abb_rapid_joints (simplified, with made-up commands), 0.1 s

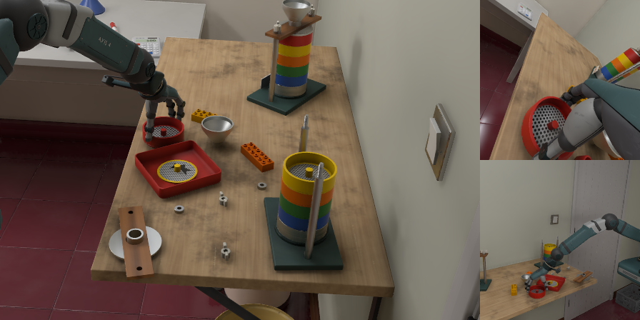R joints -72 58 71 14 0, 267 689 36, 0 0 -100, 31 95 0, 93, tips 15 -11 123, 21 97 126, 4 98 125. Torso joints 665. Base. Camera 654 -562 815, -13 82 -55, 98 19 5
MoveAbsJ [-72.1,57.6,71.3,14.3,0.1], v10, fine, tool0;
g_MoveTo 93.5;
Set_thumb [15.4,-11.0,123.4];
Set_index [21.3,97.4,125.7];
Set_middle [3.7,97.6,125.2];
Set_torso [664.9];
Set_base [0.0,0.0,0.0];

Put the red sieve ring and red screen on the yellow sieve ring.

MoveAbsJ [-71.9,55.1,72.0,16.2,0.2], v100, fine, tool0;
g_MoveTo 78.6;
Set_thumb [15.5,10.2,127.4];
Set_index [20.5,86.4,127.1];
Set_middle [4.7,88.5,125.3];
